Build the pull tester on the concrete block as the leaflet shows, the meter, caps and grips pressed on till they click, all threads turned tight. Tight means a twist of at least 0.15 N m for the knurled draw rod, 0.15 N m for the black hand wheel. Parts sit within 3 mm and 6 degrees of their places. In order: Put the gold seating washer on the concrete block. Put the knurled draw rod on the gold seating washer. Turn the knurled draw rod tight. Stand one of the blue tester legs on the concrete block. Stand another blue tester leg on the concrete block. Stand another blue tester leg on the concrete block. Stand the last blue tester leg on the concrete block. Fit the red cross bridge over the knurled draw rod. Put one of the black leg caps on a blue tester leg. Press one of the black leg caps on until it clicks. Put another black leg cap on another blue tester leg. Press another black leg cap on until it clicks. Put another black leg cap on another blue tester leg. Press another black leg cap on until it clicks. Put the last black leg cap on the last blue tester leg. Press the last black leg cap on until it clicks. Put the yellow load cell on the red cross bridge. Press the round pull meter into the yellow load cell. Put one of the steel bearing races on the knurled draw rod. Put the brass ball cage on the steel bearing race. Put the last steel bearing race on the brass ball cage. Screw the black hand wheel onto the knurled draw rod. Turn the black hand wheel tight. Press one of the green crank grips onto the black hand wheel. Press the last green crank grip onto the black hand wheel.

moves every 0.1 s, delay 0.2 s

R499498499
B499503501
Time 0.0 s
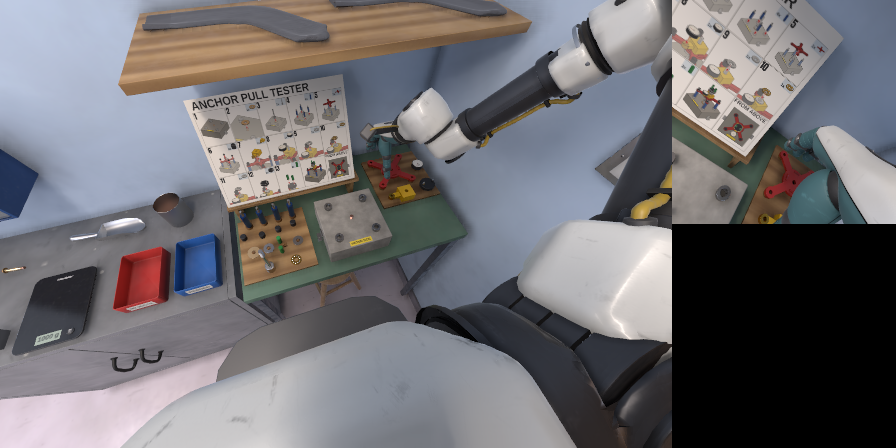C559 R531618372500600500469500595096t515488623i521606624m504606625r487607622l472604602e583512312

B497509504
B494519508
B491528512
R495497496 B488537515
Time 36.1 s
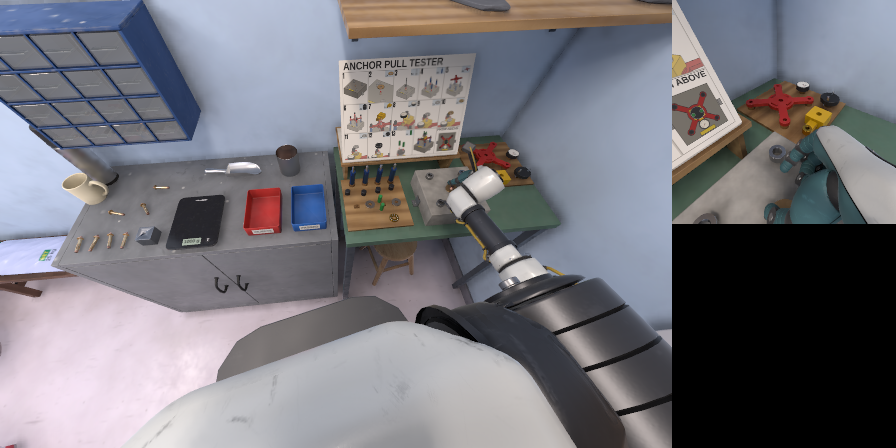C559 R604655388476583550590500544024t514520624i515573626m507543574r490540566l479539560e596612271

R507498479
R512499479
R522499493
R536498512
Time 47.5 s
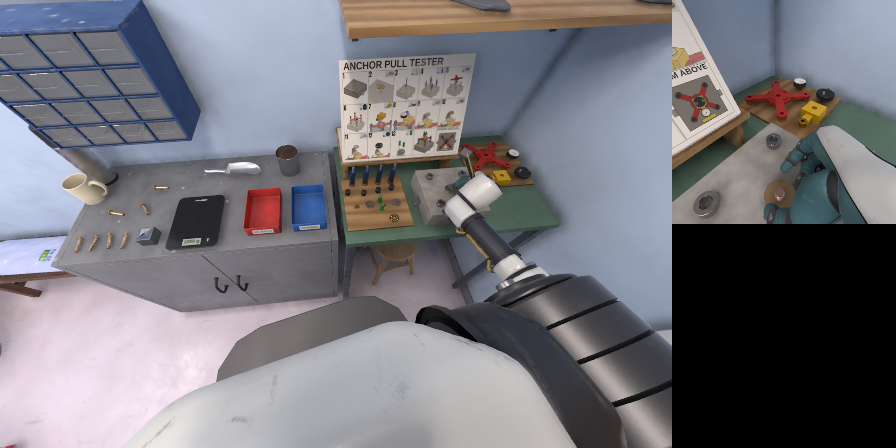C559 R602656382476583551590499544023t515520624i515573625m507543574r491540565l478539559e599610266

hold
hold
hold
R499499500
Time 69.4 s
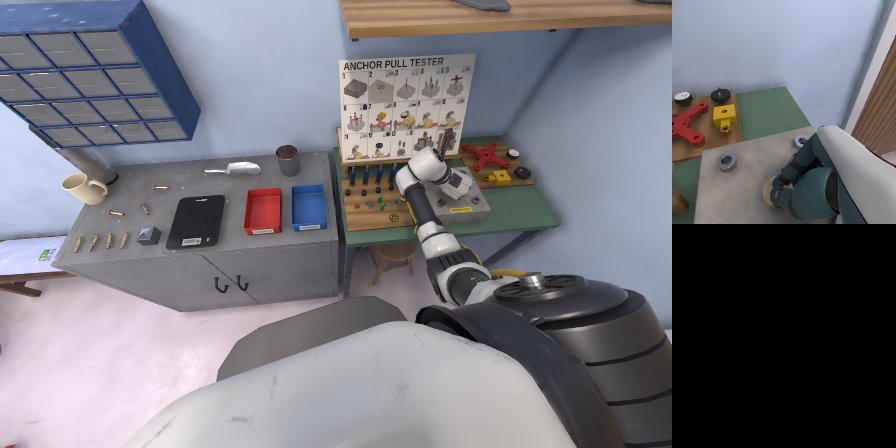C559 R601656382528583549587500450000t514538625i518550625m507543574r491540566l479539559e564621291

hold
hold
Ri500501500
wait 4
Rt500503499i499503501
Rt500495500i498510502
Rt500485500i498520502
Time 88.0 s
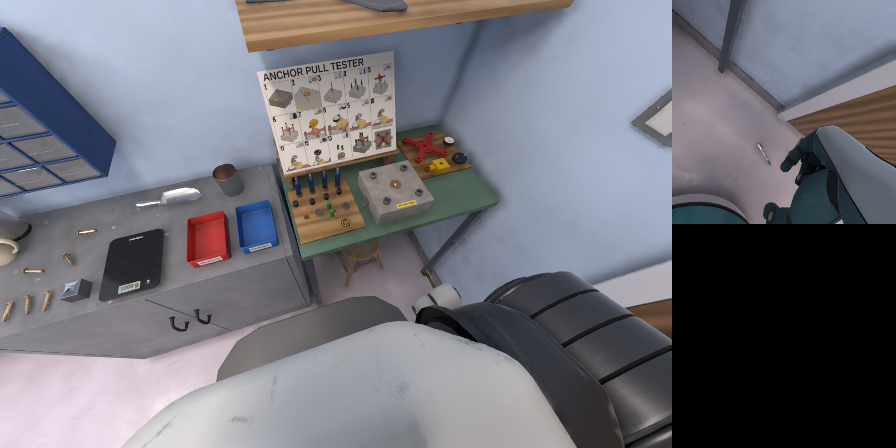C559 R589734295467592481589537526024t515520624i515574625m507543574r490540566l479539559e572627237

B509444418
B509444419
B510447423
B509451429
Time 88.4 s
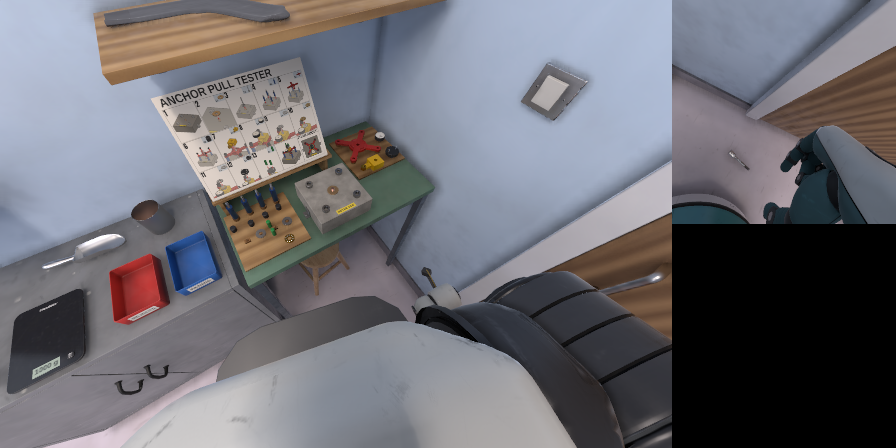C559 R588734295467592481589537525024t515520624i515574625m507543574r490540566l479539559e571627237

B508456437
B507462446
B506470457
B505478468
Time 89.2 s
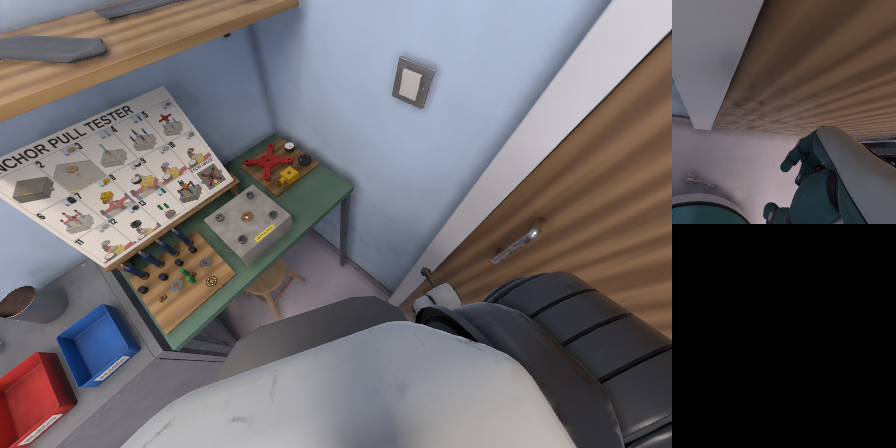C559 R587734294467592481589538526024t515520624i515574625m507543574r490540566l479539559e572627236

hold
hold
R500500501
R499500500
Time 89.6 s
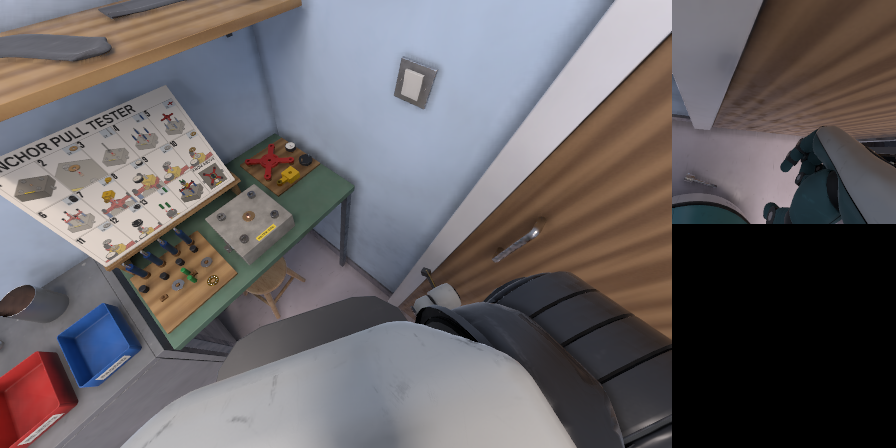C559 R588734295467592481589537526024t515520624i515574625m507543574r490540566l479539559e574627237

R498503500e500505500
R499509500e501511501
R499515500e501517501
R499519500e501521501
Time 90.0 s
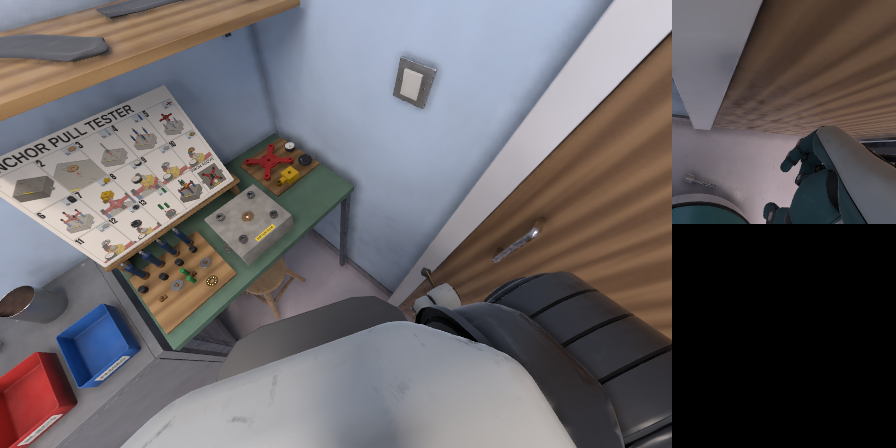C559 R588734295467592481589537526024t515520624i515574625m507543574r490540566l479539559e573626237

R499523500e500523502
R500526500e499525504
R500525500e499524503
R500522500e500523502
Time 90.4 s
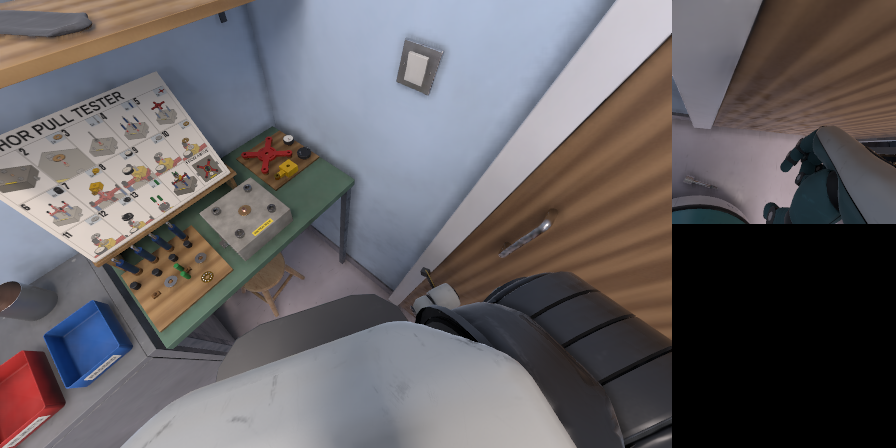C559 R588735294467592481589537526024t515520624i515574625m507543574r490540566l479539559e573626236

R499519500e501522500
R499519500e501522500
R499521499e501522501
R500521499e501522502
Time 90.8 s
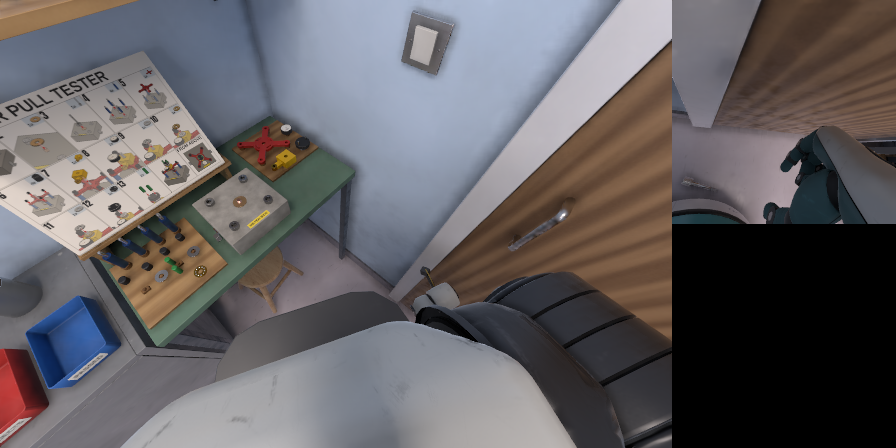C560 R589735292467592481589537526024t515520624i515574625m507543574r490540566l479539559e574625236

R500520500e501521502
R500519501e501521502
R499520500499500500500e501521502
R499519500e501521501
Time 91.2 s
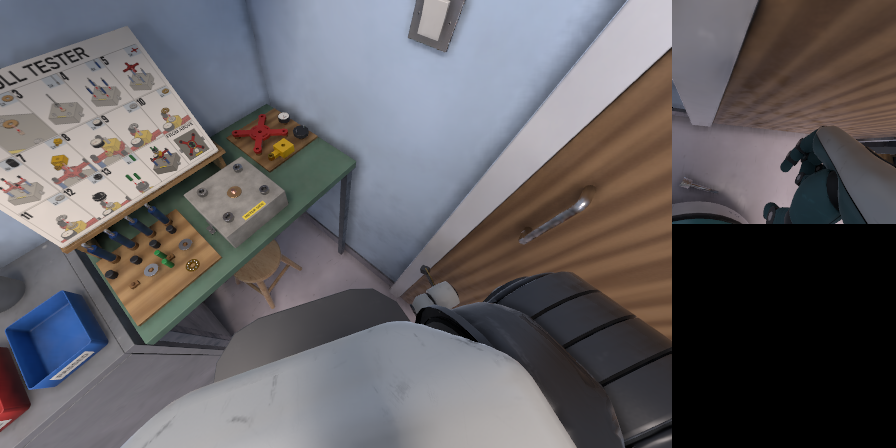C561 R590735290467592481589537526024t515520624i515574625m507543574r490540566l479539559e575625233

R499519500e501521500
R499520500e501522501
R500521500e501522501
R500522500e501522501
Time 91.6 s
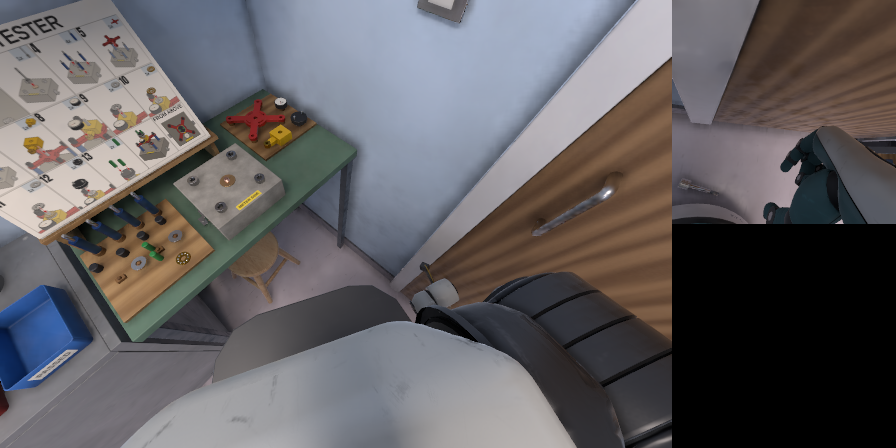C562 R591734287467592480589538525024t515520624i515574625m507543574r490540566l479539559e576624231

R500521500e501522501
R499521500e500522501
R499522501e500522502
R499522501e500523502
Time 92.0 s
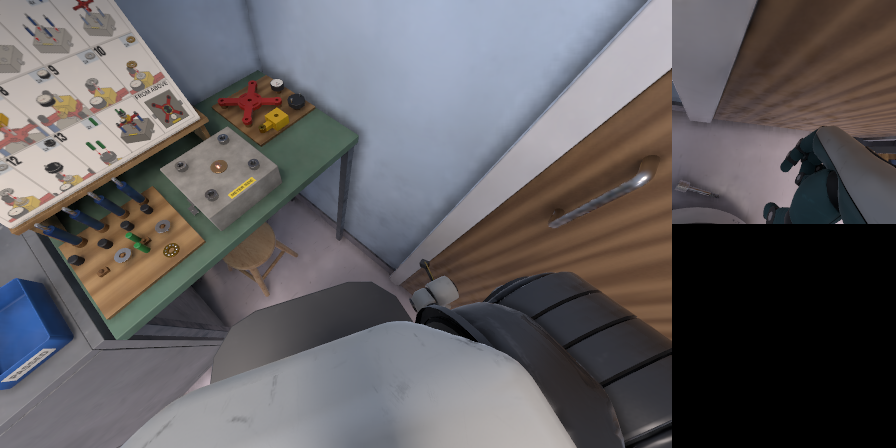C564 R592733283467592480589538525024t515520624i515574625m507543574r490540566l479539559e577622227

R499522500e500523502
R499521500e501521501
R499521500e501522502
R500519501e503521500
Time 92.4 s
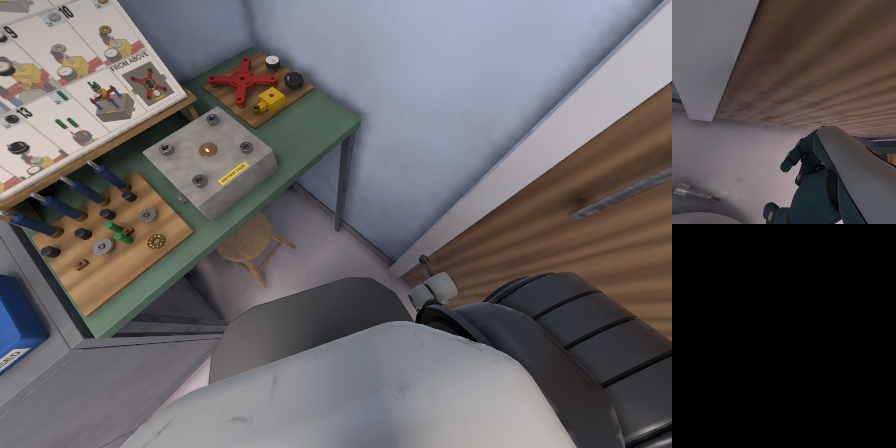C566 R593732278467592480589538525024t515520624i515574625m507543574r490540566l479539559e579621223

R499515501e505519498
R499509501501500500500e504513498
R499503502e502506500
Re500502502
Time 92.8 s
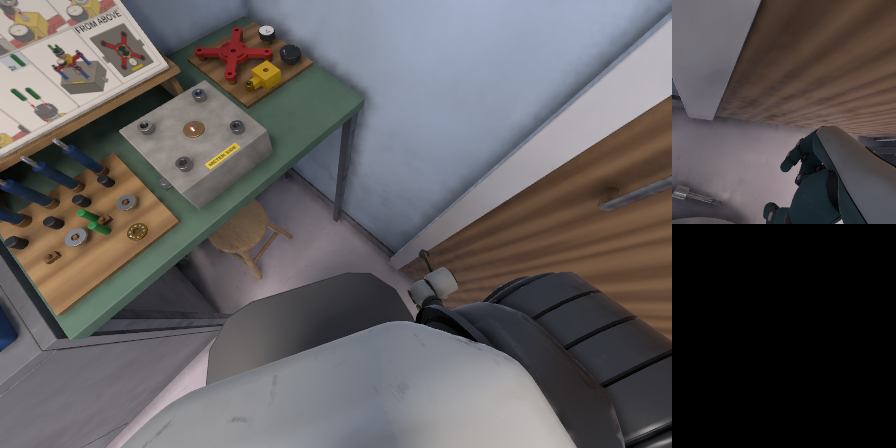C569 R595728273467592480589538525024t515520624i515574625m507543574r490540566l479539559e581618218

R500500500
hold
hold
R500500499
R500504498e500505501
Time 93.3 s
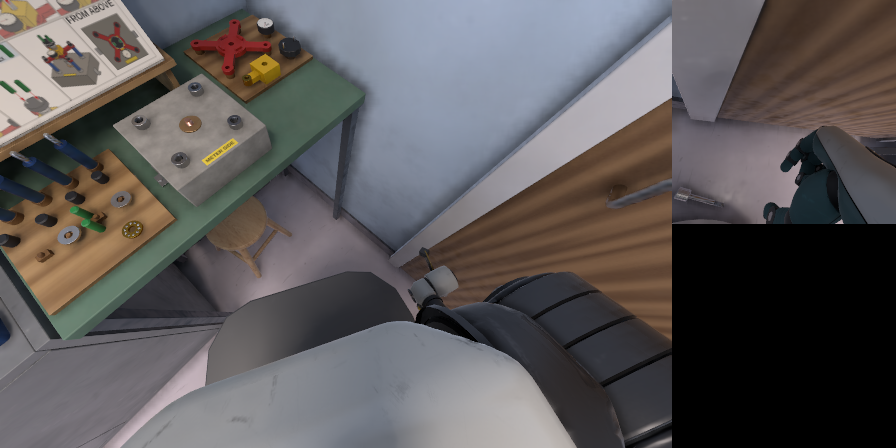C569 R595728274467592481589537525024t515520624i515574625m507543574r490540566l479539559e582618217

R500510497e500510501
R500517497499500499500e501517501
R500522498e501522502
R500527498e500526504
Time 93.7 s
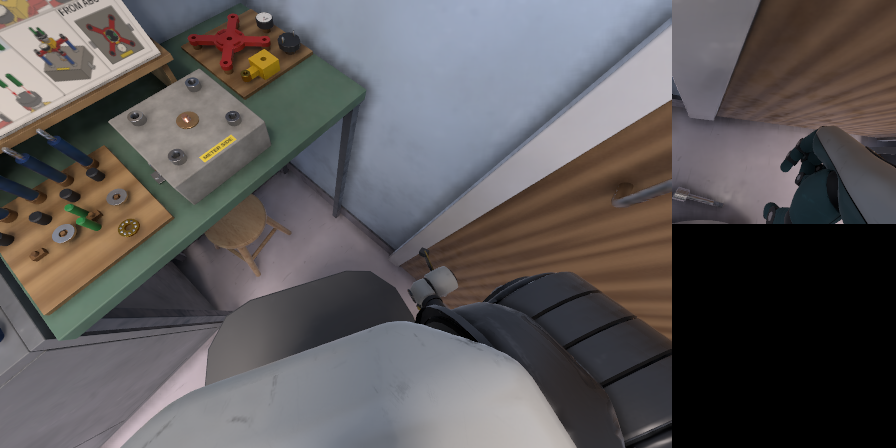C569 R596728272467592481589537525024t515520624i515574625m507543574r490540566l479539559e583617216

R500528499e500525505
R500527499e500525505
R500525498499500500500e501524503
R500523499e503523502
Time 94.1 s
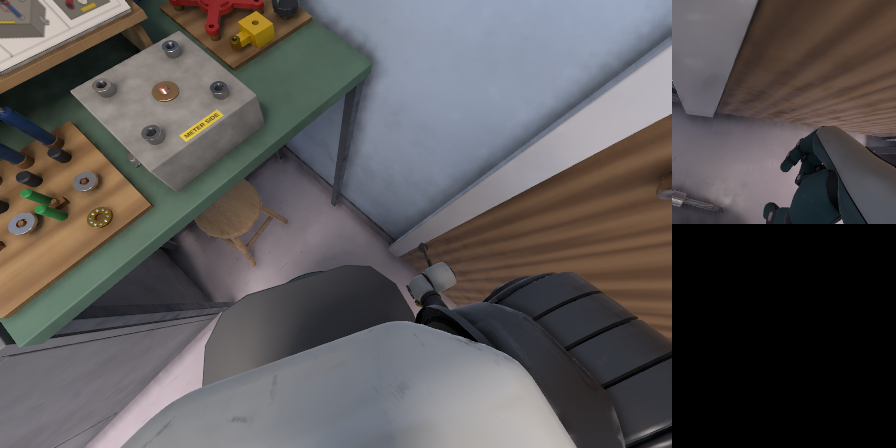C572 R598726264467592480590537524024t515520624i515574625m507543574r490540566l479539559e584614210

R500522500e504522502
R500522500e503522502
R500522499e502522502
R500521500e502521502
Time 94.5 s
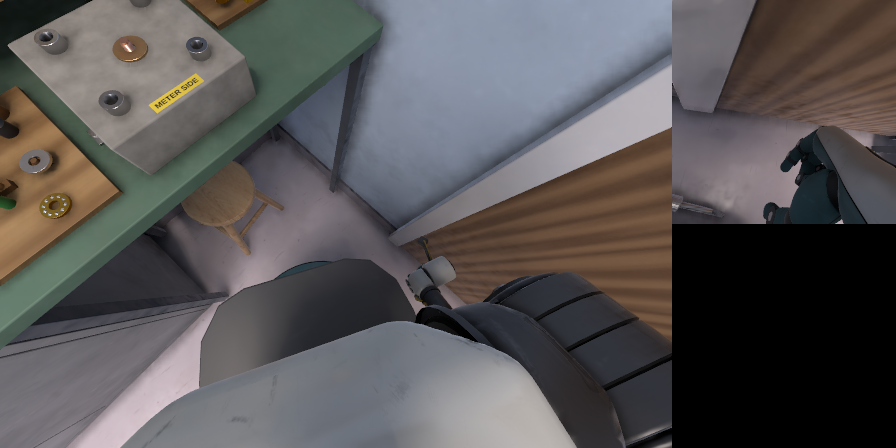C575 R600723257467592479590537524024t515520624i515574625m507543574r490540566l479539559e587610204

R500521500e502521502
R500520500e503521502
R499520500e503520502
R499519500e504520502
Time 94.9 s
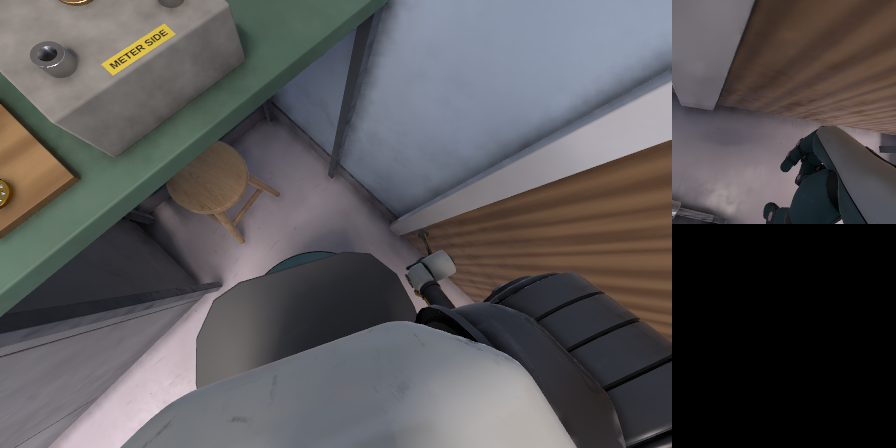C578 R602719250467592480590537523024t515520624i515574625m507543574r490540566l479539559e589605198

R499520501501500500500e504521502
R500519502e505520502
R499515503501500500500e508516501
R499508503e506511501
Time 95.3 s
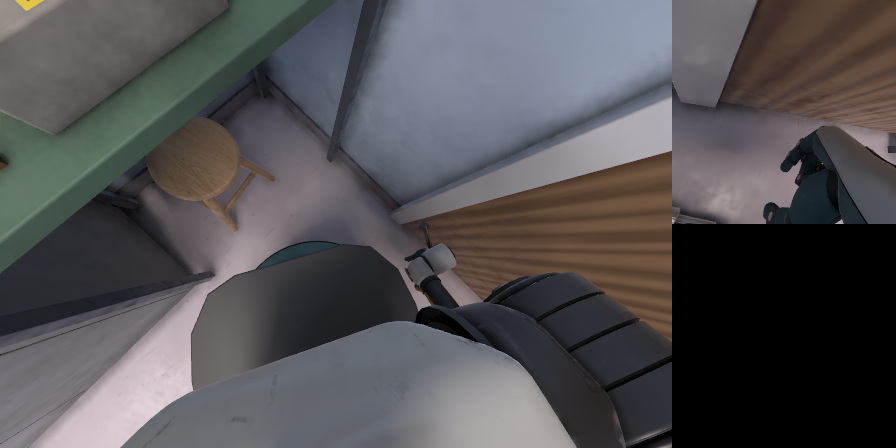C580 R604713242467592480590537522024t515520624i515574625m507543574r490540566l479539559e592599190

R499502502501500500500
hold
hold
R500500499
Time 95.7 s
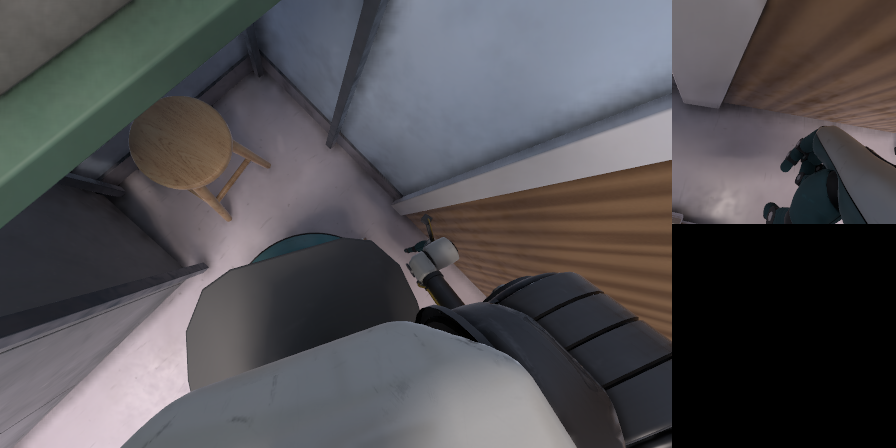C581 R605707238467592482590537522024t515520624i515574625m507543574r490540566l479539559e595594185

hold
hold
B494505500
B483513500
B472522501
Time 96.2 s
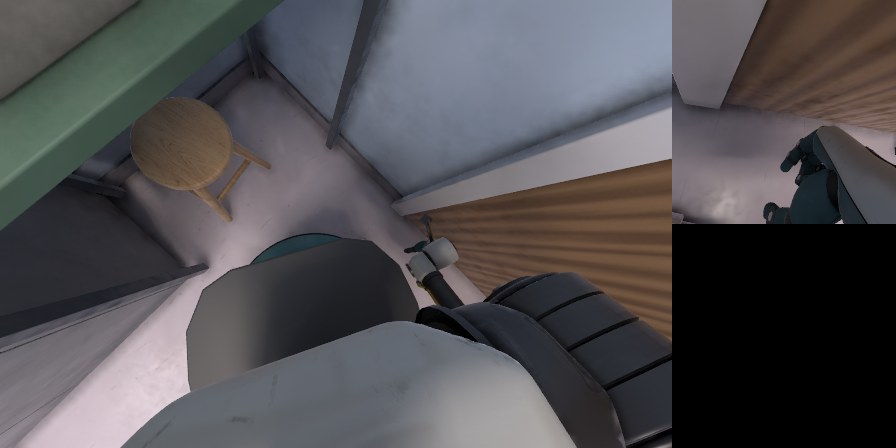C581 R605708239467592482590537522024t515520624i515574625m507543574r490540566l479539559e595595186

R499497498501500500500 B468525501
B473522500
R500500500 B485512500
hold
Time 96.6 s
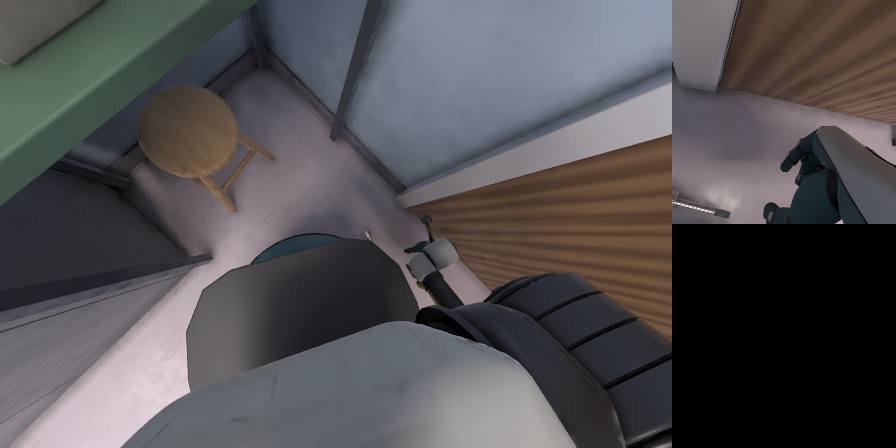C581 R605707239467593482590537523024t515520624i515574625m507543574r490540566l479539559e595594185

hold
hold
hold
hold
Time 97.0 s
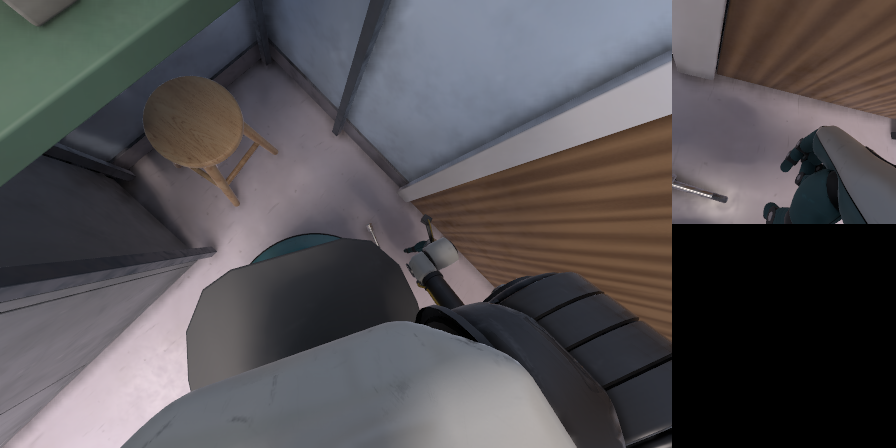C581 R605708239466592482590537522024t515520624i515574625m507543574r490540566l479539559e595595186

hold
hold
R492509505501498502500t500503500i500497500
R483519510502497504500t500504500i500495500
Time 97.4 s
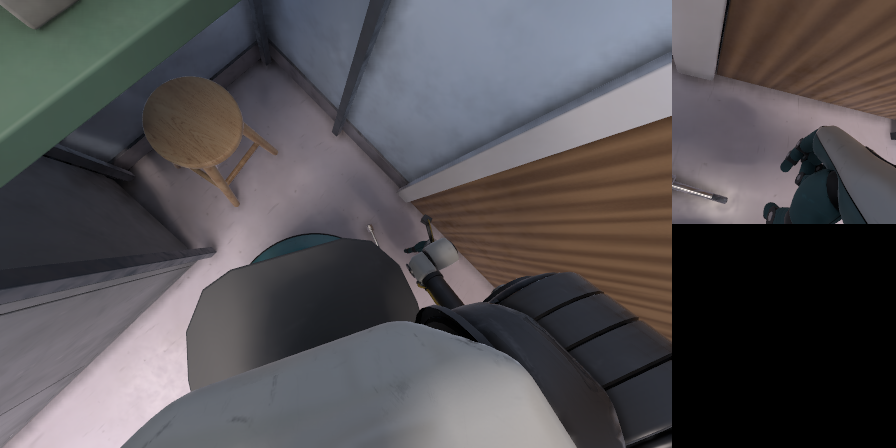C581 R605708239466592482590537523024t515520624i515574625m507543574r490540566l479539559e595595186

R475527515503495507500
R471530516504494508500t499503500i500495500
R469531518504494508500t499503500i500496500
R469531518503494508500
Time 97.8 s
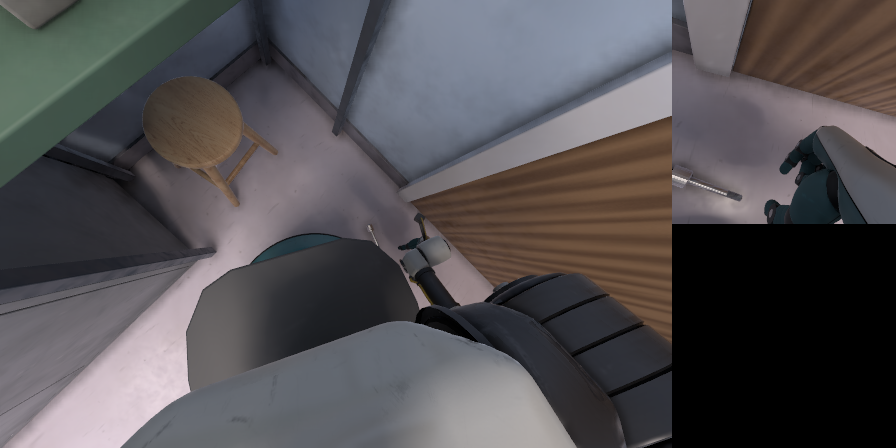C581 R599714242462591482587541526018t516524624i515570625m507543574r490540566l479539559e590600188

R471532517503494508500t501504499i501495499
R474535515503494507500t502517495i503482494m500500498r500501498l500500498
R481536511502496505500t501505499i501494499m499500500r500501500l501500500
R488533508501498503500t501515496i502486495m500500498r500501498l500500498
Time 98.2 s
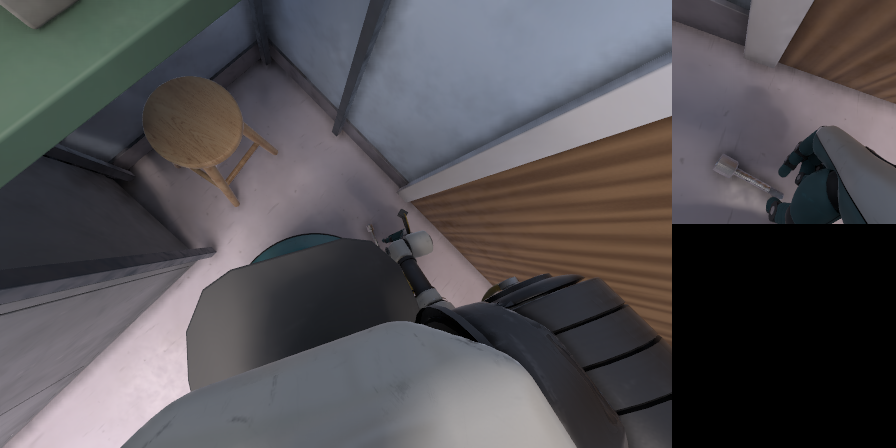C581 R587727249454587483579549536013t515527624i515566625m507543574r490540566l479539559e580610197

R495521503t499491503i498511503m500500501r500500501l500500501
Ri498511503m500500501l500500501
hold
R500498499r500500501
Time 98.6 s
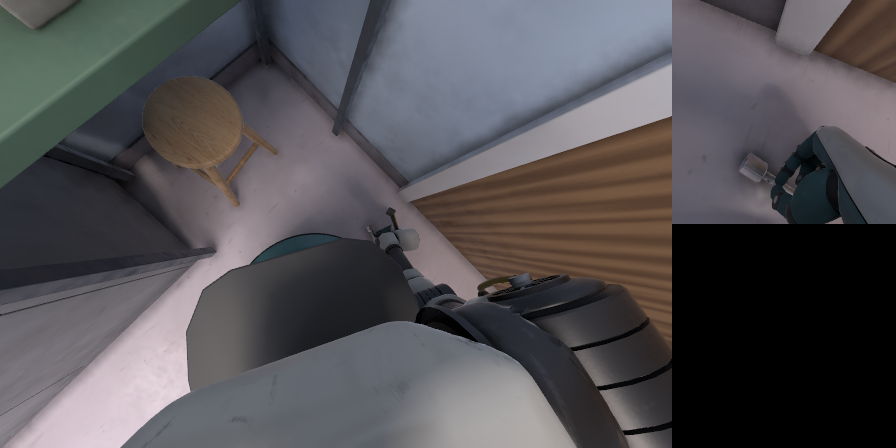C581 R581739252449584483575553539000t516538621i517554622m506543573r490541564l479539558e571617211

hold
hold
hold
hold
R501498500
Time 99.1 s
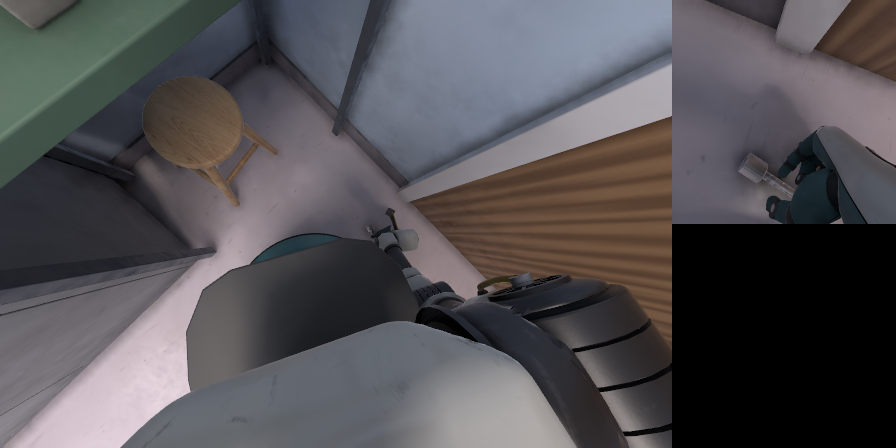C581 R582740252450585483575553539013t515527624i515566625m506543574r490541566l479539559e571617211

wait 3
R500504500500499500500t500501500i500499500
R500509500t501508498i501493498m500500499r500500499l500500499
R499511500501499500500t500501500i500499500m500500501r499500500l500500501
R499509499t500510498i501491498m500500499r500500499l500500499
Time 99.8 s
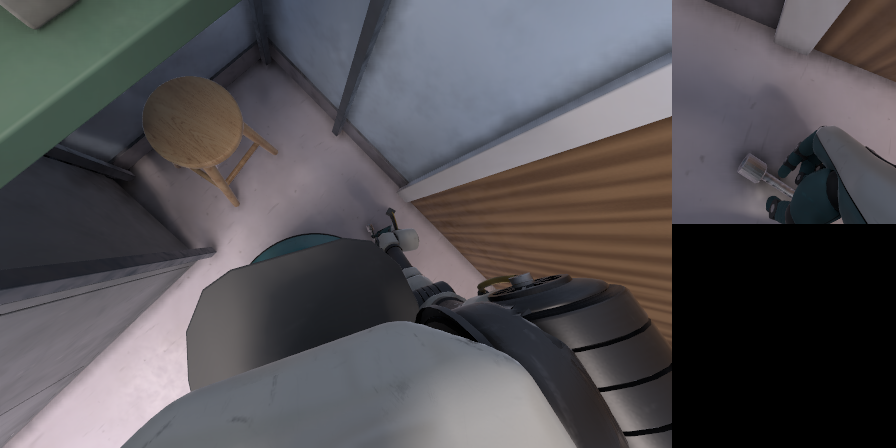C581 R582740252450585482575553540012t515527624i515566625m506543574r490541566l479539559e571617212

R499507499t501516495i502485495m500500497r500500497l501500497
R500504500t499497501i499503501m500500501r500500501l501500500
R500503500m500500501l500500501
Rt499489503m500500502r500500502l500500502
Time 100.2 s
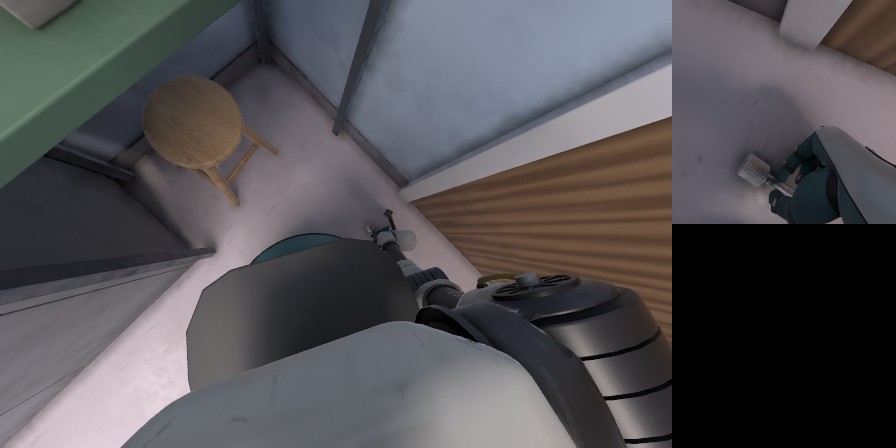C581 R582745252450585483575553541000t516538622i517556623m506543573r490540565l479539558e568619220

hold
Ri500501500
hold
R500499500
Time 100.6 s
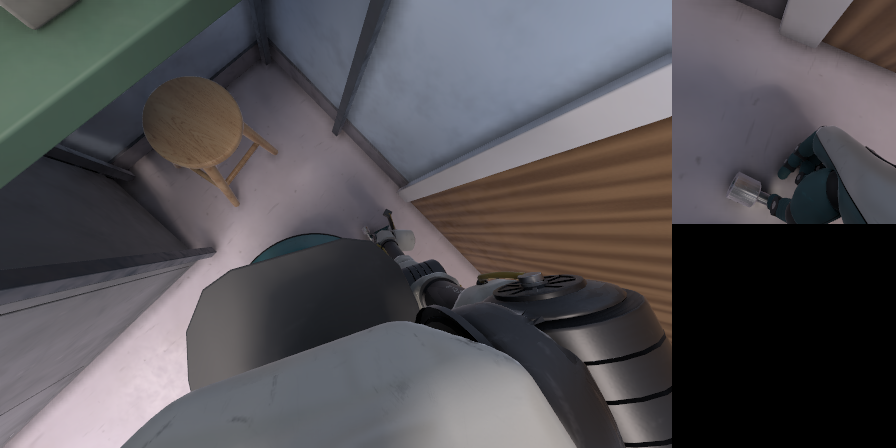C581 R582746252450585483575553541009t515529624i515564626m506543574r490540566l479539559e567619223

hold
hold
hold
hold
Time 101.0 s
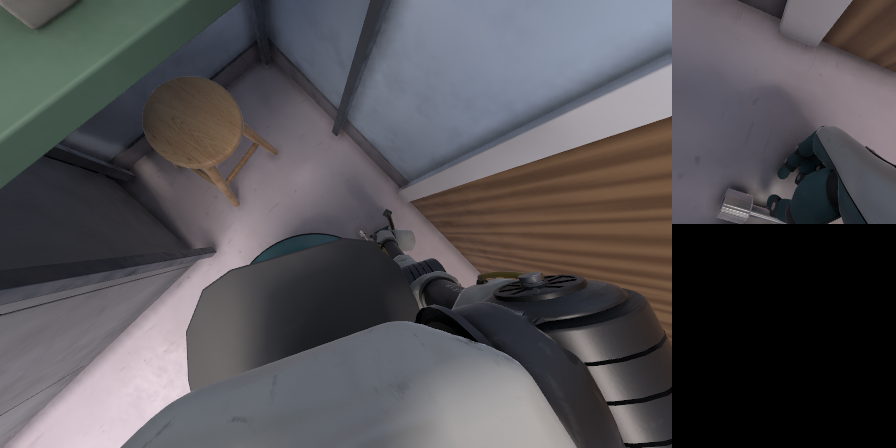C581 R582746252450585483575553541010t515529624i515564625m506543574r490540566l479539559e566619224

hold
hold
hold
hold
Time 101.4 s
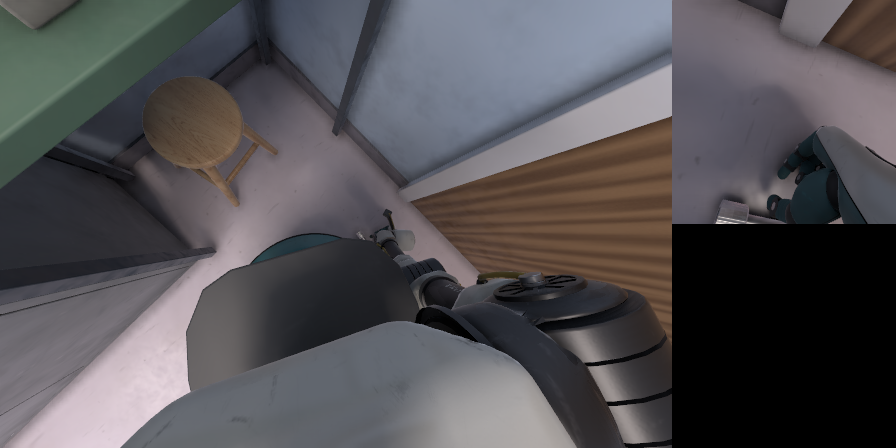C581 R582746252450585483575553541010t515529624i515564625m506543574r490540566l479539559e566619224

hold
hold
hold
R500494500t500498500i500502500
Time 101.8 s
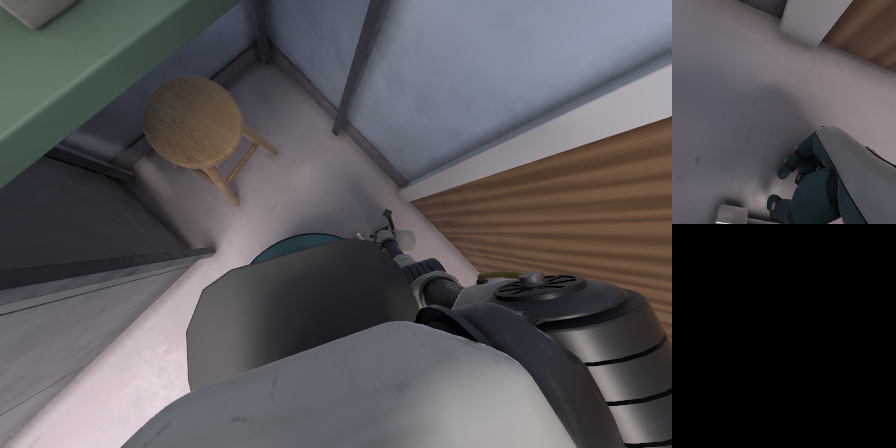C581 R582746252450585483575553541010t515529624i515564625m506543574r490540566l479539559e566619224

R500489501500499500500
R502485501501495500500
R503485504502491500500
R504487505503487499500
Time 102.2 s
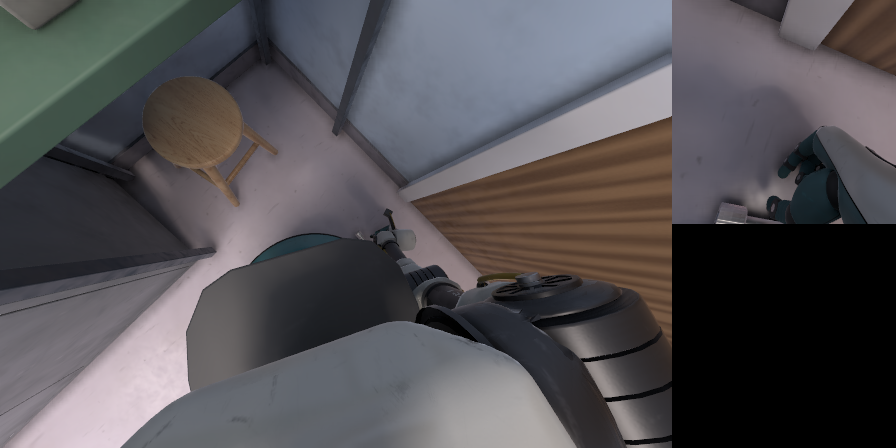C581 R582744252450585482574553541012t515527624i515565625m506543574r490540566l479539559e568619220

R504489506504486499500
R505492505504485499500
R505495505504487500500
R503497504503491500500
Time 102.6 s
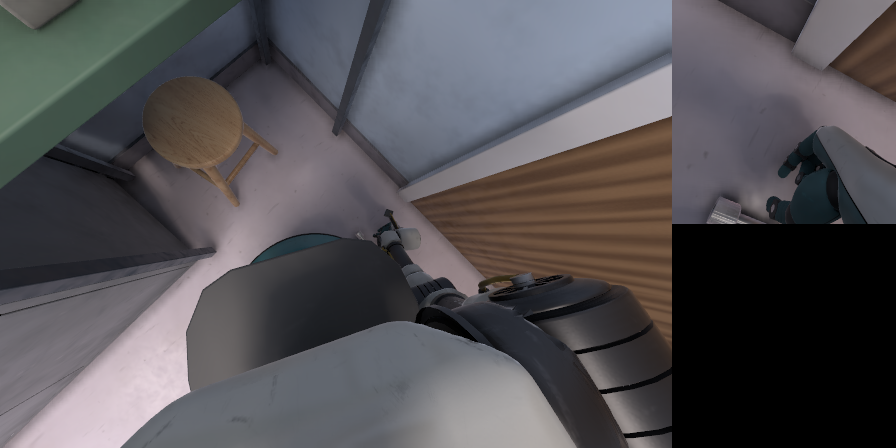C581 R583740254454586477567550555013t515527624i515566625m506543574r490540566l479539559e572617214

hold
hold
hold
B498504500
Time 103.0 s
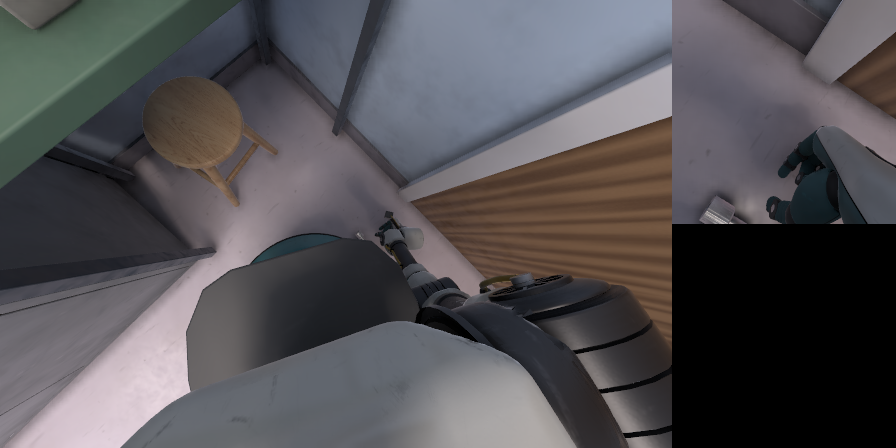C581 R585739255457587475560548564013t515527624i515566625m506543574r490540566l479539559e573617214

B494514500
B489525500
B488529500
B491522500
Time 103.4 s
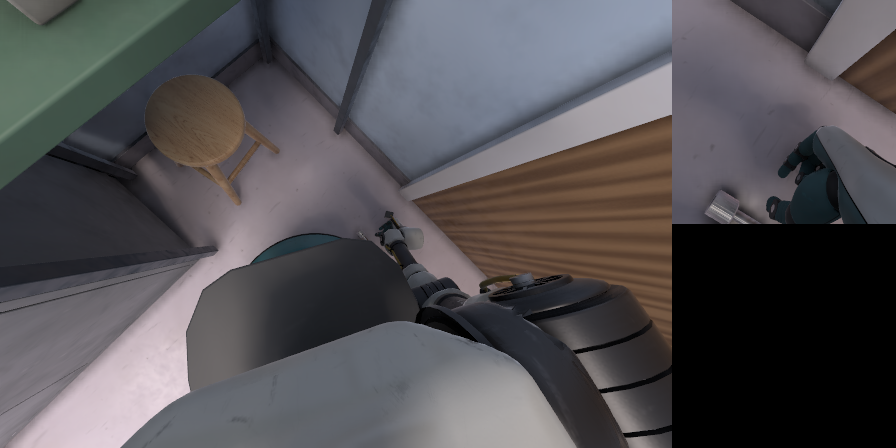C581 R584740255457587475560548563013t515527624i515566625m506543574r490540566l479539559e574617214

hold
hold
hold
hold
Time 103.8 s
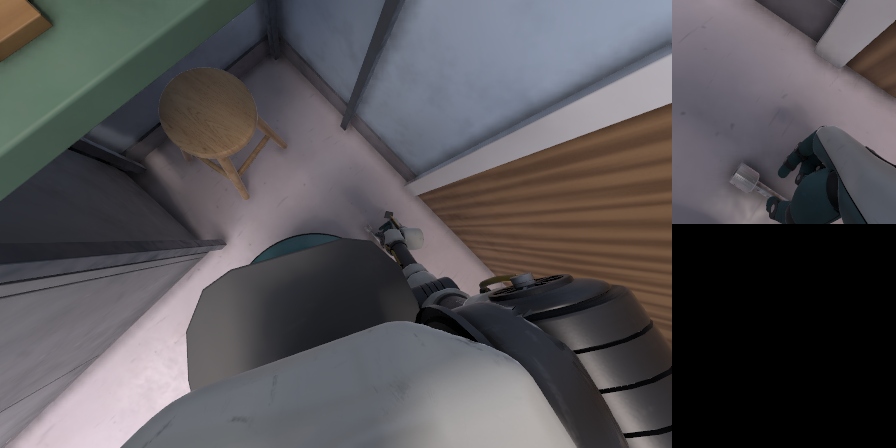C581 R585739256457587476561548564013t515527624i515566625m506543574r490540566l479539559e574617214

hold
hold
hold
R498502499t501502500i500499500
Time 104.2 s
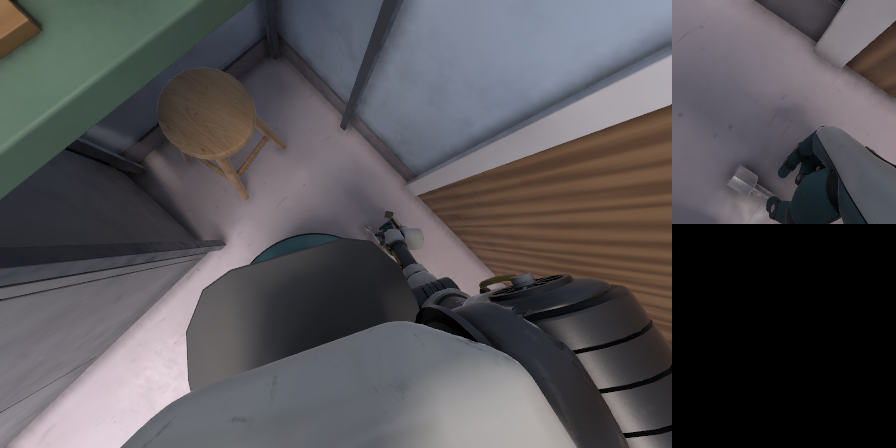C581 R585739255457587476561548563013t515527624i515566625m506543574r490540566l479539559e573617214

R497506498t501508498i501494498m500500499r500500499l500500499
R496508497t500502500i500499500m499500500r500499500l501500500
R495507497m500500501r500500501l500500501
R496506498m500500501r500500501l500500501
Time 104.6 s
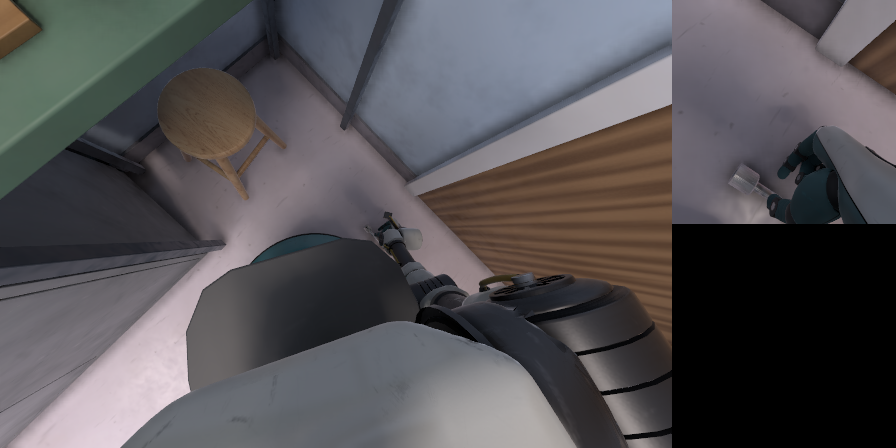C581 R584741255457587475561548563007t515531624i516562624m506543574r490540566l479539559e572617215

R496505499
R498503499
R498501499
hold
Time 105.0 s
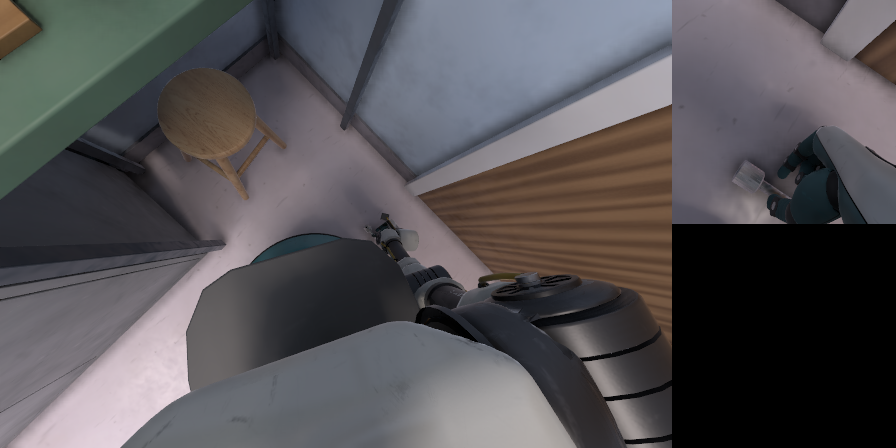C581 R583744254457587476561548563009t515529624i516564625m506543575r490540567l479539560e569618220

hold
R500498500
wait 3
R499500500
R498501499
R498501499
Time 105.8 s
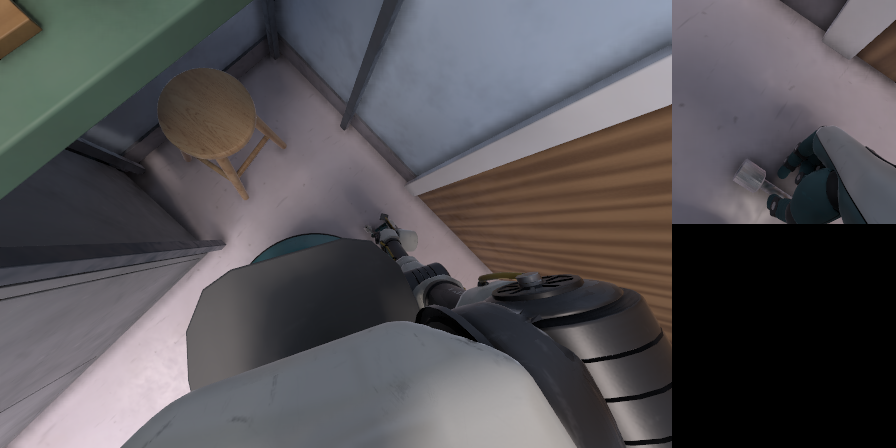C581 R582745254457587476561548563010t515529624i516564625m506543575r490540567l479539560e569619221

R498500498499500499500
R499500499
R498500499
R499500500
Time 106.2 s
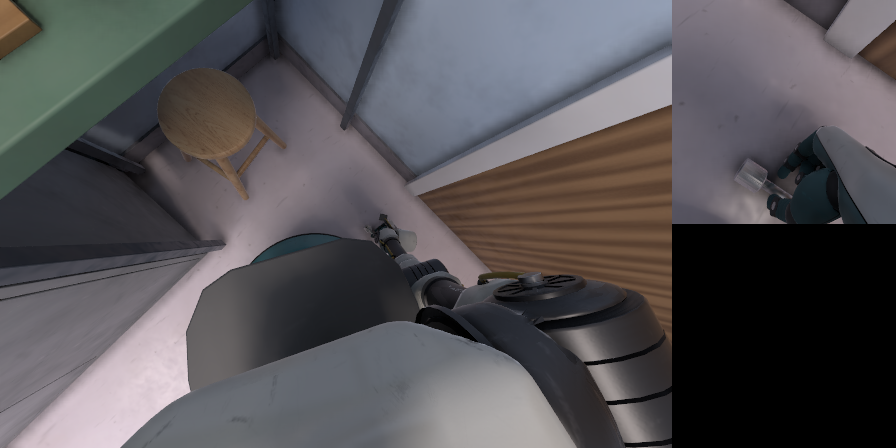C581 R582746253457587475561548563010t515529624i516564625m506543575r490540567l479539560e568619223

hold
R499499500
R500498500i499501500
hold
